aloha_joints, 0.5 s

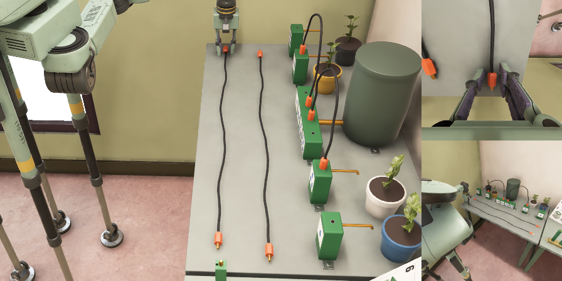R joints -104 98 86 88 85 95 89, 505 496 19, -2 5 -100, -96 -29 0, 30. Torso joints 560. Base. Camera 939 -894 905, -25 70 -67, 95 33 -1
[-1.817, 1.708, 1.494, 1.533, 1.486, 1.654, 1.556, 0.25, 0.560, 0.000, 0.000, 0.000]

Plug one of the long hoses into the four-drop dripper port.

[-1.818, 1.708, 1.494, 1.535, 1.486, 1.654, 1.556, 0.00, 0.560, 0.000, 0.000, 0.000]
